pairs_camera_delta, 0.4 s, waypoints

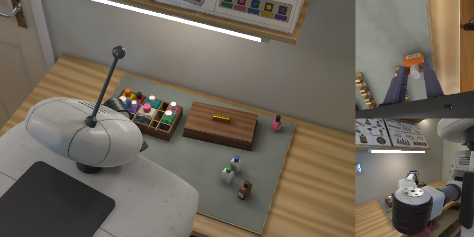R -173 134 1522, -1 67 74, -32 70 -64, 26. Base. Camera 1303, 1 -66 -75

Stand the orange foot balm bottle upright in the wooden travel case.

position x=+0 y=+0 z=+0 rotation rx=+0.7 ry=+0.2 rz=+0.3 grip=-26 | base forward=-1 left=+0 turn_left=+0.0
